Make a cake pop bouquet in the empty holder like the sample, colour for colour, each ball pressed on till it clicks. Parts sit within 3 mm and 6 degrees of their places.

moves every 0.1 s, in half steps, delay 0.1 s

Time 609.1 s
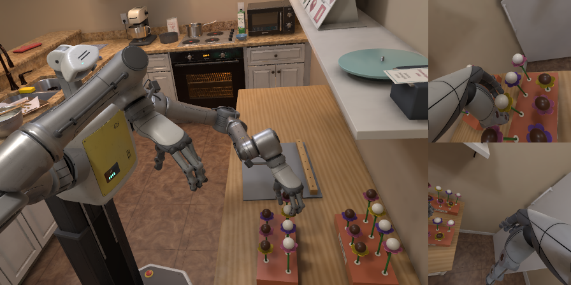C532 R470606393500600500581500441104t509490633i525612635m507613635r489613631e406569334 L542694448500600500442500581042t514478634i525420635m507420635r489457571e496661550

L496498504
L494498505
hold
hold
hold
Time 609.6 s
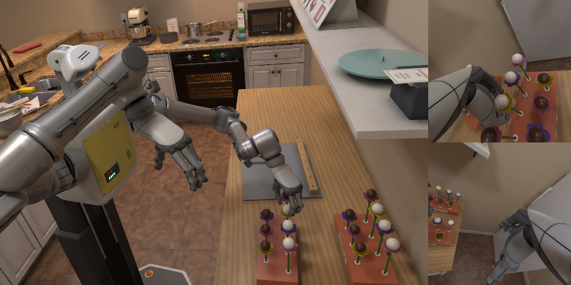C532 R470606393500600500581500441104t509490633i525612635m507613635r489613631e406569334 L541694449500600500442500581042t514478634i525420635m507420635r489457571e495661551

L498498502
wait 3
L498498502
hold
hold
L498498502
hold
hold
L500498498
L502494496
L500480496500492500500
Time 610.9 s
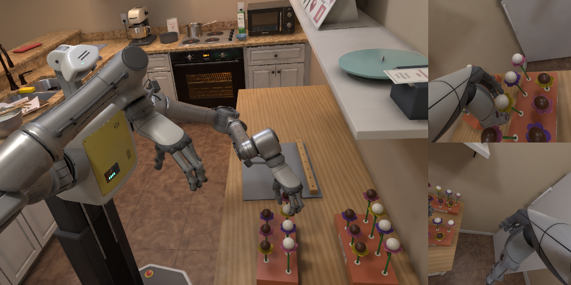C532 R470606393500600500581500441104t509490633i525612635m507613635r489613631e406569334 L541694448500600500442500581042t514478634i525420635m507420635r489457571e496660550

L498464500500484500500
L493448507500476500500
L488440517500468500500
L479436530500466500500
